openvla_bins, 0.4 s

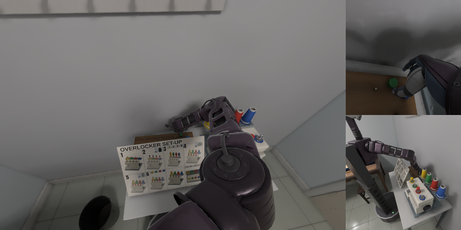R 60 116 840, 0 69 72, 43 -65 62, 34, tips 12 7 104, 13 71 105, 5 37 62, -9 34 55, -18 33 50. Base. Head -45 46. Camera 751, 0 -69 -72

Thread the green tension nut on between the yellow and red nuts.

129 129 127 128 128 128 107 128 128 128 128 128 128 128 128 128 128 128 128 128 128 128 128 128 128 128 128
